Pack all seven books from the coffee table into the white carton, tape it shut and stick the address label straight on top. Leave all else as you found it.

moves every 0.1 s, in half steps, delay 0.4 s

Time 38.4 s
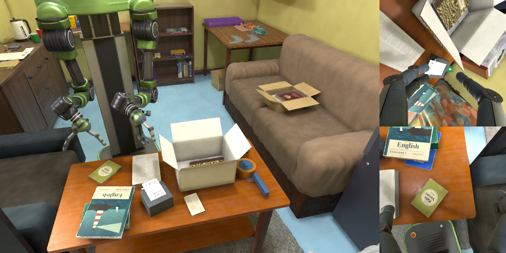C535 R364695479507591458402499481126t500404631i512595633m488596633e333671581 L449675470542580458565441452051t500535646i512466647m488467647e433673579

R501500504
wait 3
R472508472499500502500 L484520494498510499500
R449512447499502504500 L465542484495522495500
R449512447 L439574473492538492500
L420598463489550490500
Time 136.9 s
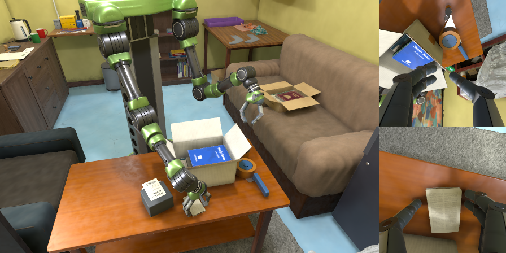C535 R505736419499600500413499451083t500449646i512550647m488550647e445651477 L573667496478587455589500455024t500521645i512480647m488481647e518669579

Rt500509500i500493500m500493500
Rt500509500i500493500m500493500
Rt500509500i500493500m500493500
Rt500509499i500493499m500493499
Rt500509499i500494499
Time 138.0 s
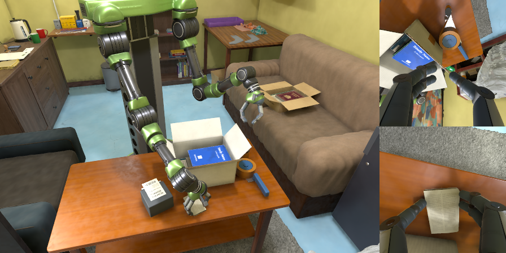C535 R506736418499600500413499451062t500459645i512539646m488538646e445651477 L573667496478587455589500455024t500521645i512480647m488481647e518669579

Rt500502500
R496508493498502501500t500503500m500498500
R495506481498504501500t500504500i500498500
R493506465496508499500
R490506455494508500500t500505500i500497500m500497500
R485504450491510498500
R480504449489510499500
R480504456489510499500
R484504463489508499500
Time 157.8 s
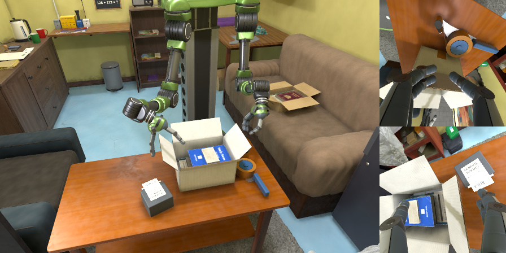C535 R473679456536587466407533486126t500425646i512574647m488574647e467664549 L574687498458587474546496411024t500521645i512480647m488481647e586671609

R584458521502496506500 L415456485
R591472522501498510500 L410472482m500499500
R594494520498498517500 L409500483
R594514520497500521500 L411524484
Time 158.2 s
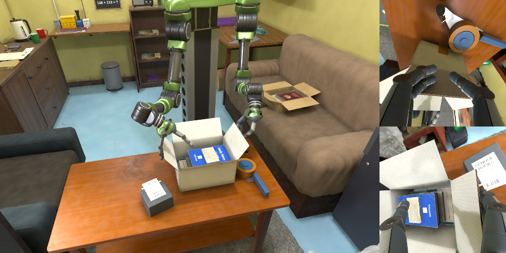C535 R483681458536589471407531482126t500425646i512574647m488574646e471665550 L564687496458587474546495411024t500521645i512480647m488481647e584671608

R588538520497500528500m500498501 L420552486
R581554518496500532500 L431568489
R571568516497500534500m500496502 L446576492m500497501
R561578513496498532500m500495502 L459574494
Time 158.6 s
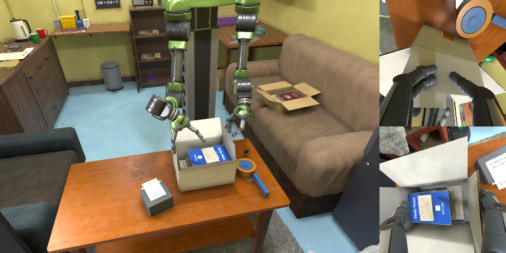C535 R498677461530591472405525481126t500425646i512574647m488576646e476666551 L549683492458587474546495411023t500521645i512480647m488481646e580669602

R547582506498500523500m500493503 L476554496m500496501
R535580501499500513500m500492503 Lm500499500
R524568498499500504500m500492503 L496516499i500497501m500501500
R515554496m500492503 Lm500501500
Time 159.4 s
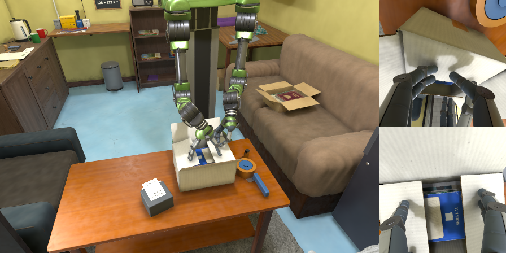C535 R517698464502595469402496480126t500425646i512574647m488576646e488670560 L536697490457587474546496411023t500521645i512482645m488479646e575668601

hold
hold
L506490513499494498500
L512474528499486496500
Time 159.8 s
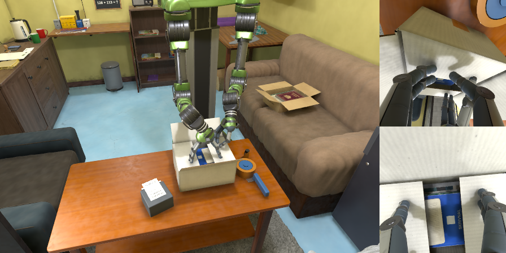C535 R517700464503595469402497480126t500425646i512574647m488576646e488670560 L535698490457587474546495411024t500521645i512480647m488480646e575668602

Rm500492504 L520442553496472493500i500499500
L524418574495460489500i500501499
R500504500m500492503 L516406599494450485500i500502499
L504408615494446485500
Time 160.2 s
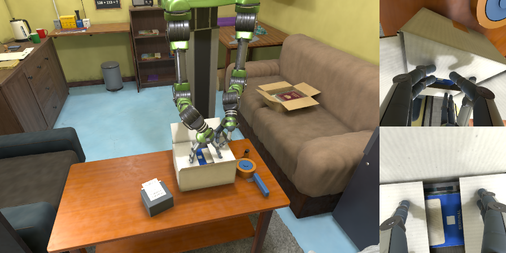C535 R517700464503595469402497480126t500425646i512574647m488574646e488670560 L536697491458587473547495412025t500521645i512478648m488480646e575669602

Rt500500499 L486426628494448485500
L474450635494454487500
Rm500494502 L462492638496468491500
L457530634499482496500
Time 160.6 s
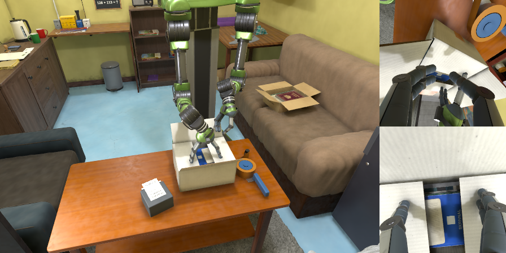C535 R517700464503595469402497480126t500425646i512574647m488573647e488670560 L539684503472588462565489425025t500521645i512479647m488480646e575671610

Rm500495502 L460564614
Rt500500501m500495501 L467582585
Rm500496501 L482590540
Rt500500501 L495580497
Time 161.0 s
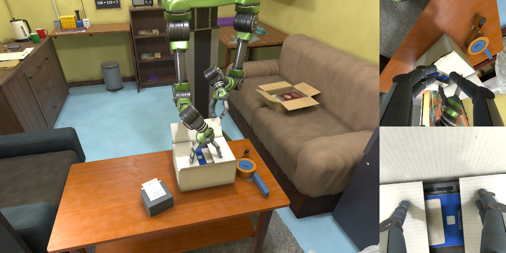C535 R517700464503595469402497480126t500425645i512574647m488572647e488670560 L535677525488588454581482444024t500521645i512480647m488480646e574673619

L507534463500500500500
Rm500497501 L512484443
L514446434
R500506500 L515434430
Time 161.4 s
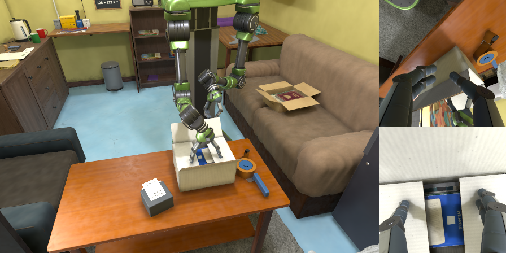C535 R517700464504595469402497480126t500425646i512574647m488572647e488670560 L530690538489588454582482445024t500521645i512480647m488480646e579675630

Rm500498501 L517442423
Rt500500499 L519454416
L521474408
Rm500498501 L520492406t500501501
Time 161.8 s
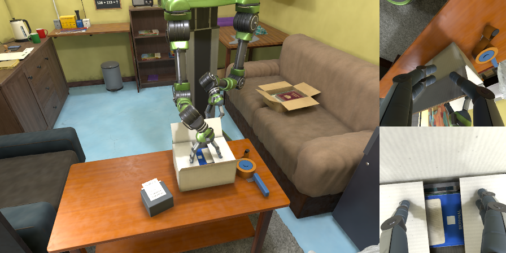C535 R517700464504595469402497480126t500425646i512574647m488572647e488670560 L532688528489588454582482445024t500521645i512480647m488480646e577674626

L521516408
R500502500m500499501 L520534412
R500490494t500499500m500499500 L518554421t500503501
R502468485 L515568430t500504501
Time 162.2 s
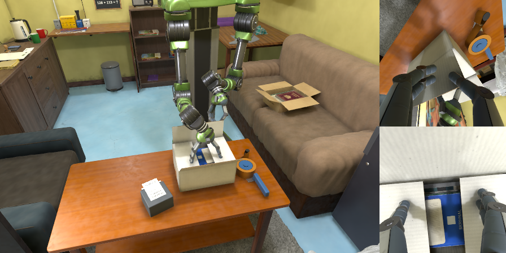C535 R517700464503595469402497480126t500425645i512574647m488573647e488670560 L535681514489588455582482445023t500520645i512480647m488480646e571672616

R506432469 L510570446t500506502
R508400452t500505501i500496500m500496500 L508564461
R510386427502500501500t500513501i500488500m500489500 L505544480t500507502
R510392406507500502500t500512500m500490499 L504526493t500503500
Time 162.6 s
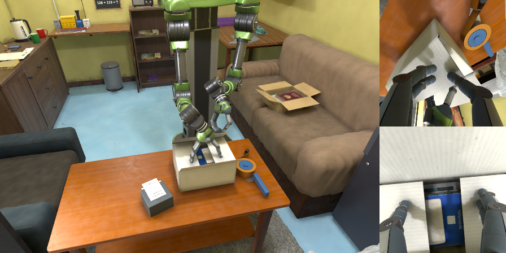C535 R517699463503595469402497480126t500425645i512574647m488573647e488670560 L538686500489588455582482445020t500517645i512480647m488480646e569669607

R513412385511500503500t500510499i500490499m500491499 Lt500499499
R517438376516500504500t500510499i500490499m500490499
R525480382518502504500t500511500i500489500m500489500
R530522393519502503500t500512500i500488500m500488500 Lt500499500
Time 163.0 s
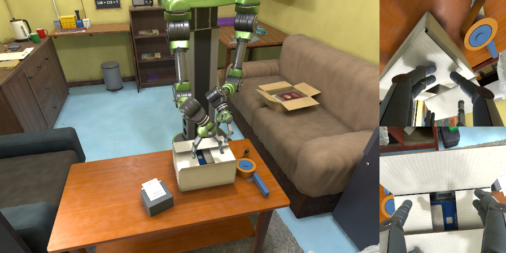C535 R519683454503595470402497480114t500433646i512565647m488564648e489665549 L539695493489588454581482445026t500523646i512480646m488480646e569668603

R531560413519500501500t500512500i500488500m500488500 L501508504
R526586435516500500500t500512500i500488500m500488500
R517596471512500499500t500504500i500497500m500497500 Li500501501
R506588507t500514498i500489499m500489499
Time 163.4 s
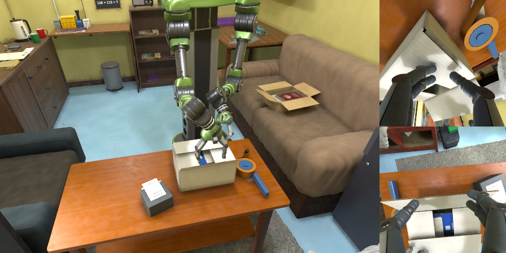C535 R522675434501598479402497480089t500446645i512553647m488552647e492649526 L539695492489588454582482445025t500522645i512480646m488480646e569668603

R497554536502500499500t500502500i500498500m500498500
R490502556t500514498i500489499m500489499
R487460570t500497501i500501501m500502501 Li500500501
R485440576i500502500m500503500
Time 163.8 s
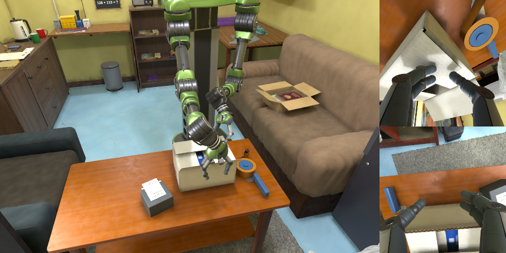C535 R526688424501599489402499480066t500458645i512542647m488541647e495632513 L539695492489588454582482445024t500521645i512480646m488480646e569668603

R485442583
R482456588498500501500m500503500 Li500500501
R481474594494500500500m500502500 L501508504
R481494598492500500500m500502500
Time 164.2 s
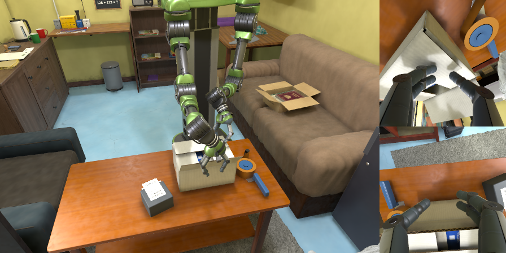C535 R524688433501599489402499480053t500465645i512535647m488535647e494642519 L539695492489588454582482445024t500521645i512480646m488480646e569668603

R481514598489500499500
R481534594487502499500
R483554585485502500500
R487572574487502499500
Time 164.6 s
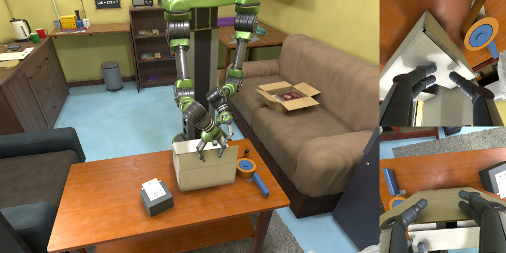C535 R521681447502599487402499479060t500461646i512538646m488538647e492653530 L539695492489588454582482445024t500521645i512480647m488480646e569668603

R491576558491500498500
R492570541
R495552526
R497534513m500500501
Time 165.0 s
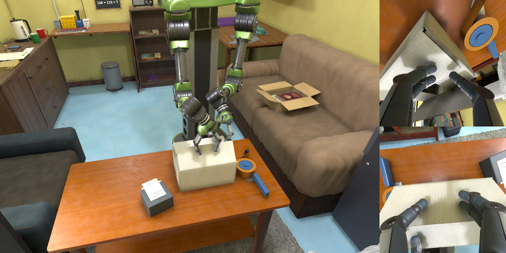C535 R518686462502598478402498480060t500461646i512538646m488539646e490664547 L539695492489588454582482445024t500521645i512480647m488480646e569668603

Li500499500
Rm500499501
hold
Li500499501
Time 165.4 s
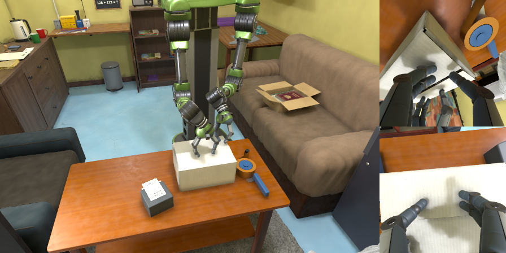C535 R517696469503597476402498479061t500461646i512538646m488539646e488670560 L539695493489588454582482445024t500521645i512480647m488480646e569668603

R502502499t500504500i500496500m500496500 L502504506
R504488493t500505500i500495500m500495500 L506492513
R506468484 L512474522
R512434468m500495500 L525442541
R521406455t500505499i500497500 L540414558t500504500i500494500m500496500
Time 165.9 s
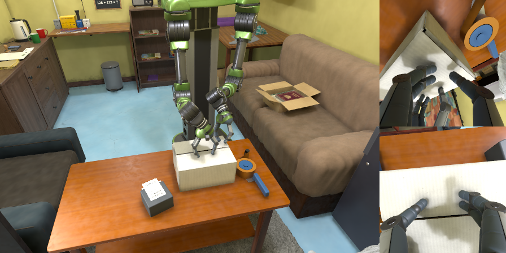C535 R517697469503597476402498480060t500461646i512538646m488539647e488670561 L539695492489588454582482445024t500521645i512480646m488480646e569668603

R549404452t500501500i500499500 L564406570501500502500t500514500i500486500m500488500
R584420459498498499500t500499500m500498500 L586416574503502503500t500524499i500480499m500480500
R618444469496498499500 L613436576503502505500t500525500i500476500m500475500
R643464477495496497500 L630454575503504505500t500525500i500475500m500473500
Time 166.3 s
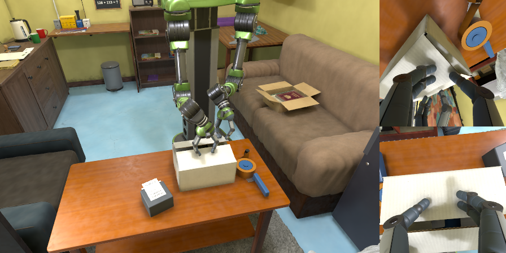C535 R517690466503597476402498480051t500466646i512534646m488535647e488669557 L542689496489588454582482445024t500521645i512479647m488480646e570669605

R654476480495496497500 L642466574504504507500t500521500i500477500m500476500
R657484483495496497500 L644470574504504507500i500485499
R648504488495496497500 L644470574504504507500
R639530492495496495500 L644470574502504508500
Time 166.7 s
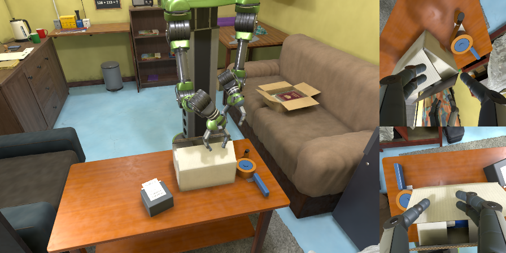C535 R532677459503597475402498479050t500466645i512533646m488533647e494663545 L557675508486588455581484444073t500547646i512456647m488457647e576672612

R623566496 L643470572502504506500
R610594502495498497500 L643470572503504505500
R596612503495498497500 L638472569503504505500
R586616506 L631474565503504505500
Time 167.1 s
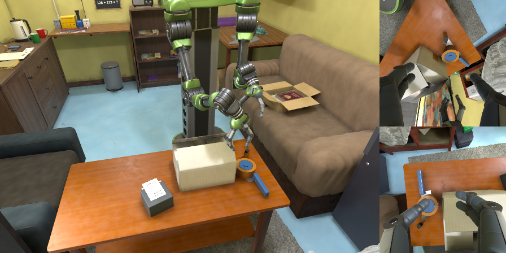C535 R558676456505596473403499477050t500466645i512533646m488533647e505657540 L581670520481589458581489442108t500563646i512438647m488438647e583674622

R568598505 L605478553503502505500
R547572504498498499500 L574484538
R523540502 L539492523
L515498510500500500500
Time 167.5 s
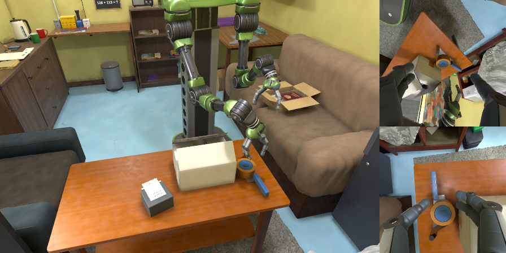C535 R576690455507596471403499476050t500466645i512533646m488533647e512655540 L605665531476588460579494439109t500564646i512437647m488438647e587675627

R502506501
hold
hold
hold
